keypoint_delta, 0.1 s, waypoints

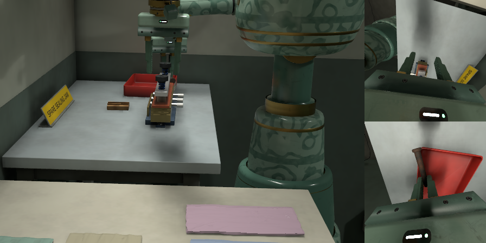R -39 342 1746, -1 100 0, -96 -1 -28, 11. L -37 231 1257, 0 100 0, -100 0 3, 50. Base. Camera 1202, 1 27 96, 100 -3 0

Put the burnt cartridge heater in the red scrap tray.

R485500521489501495509501509 L500500500 B500500500
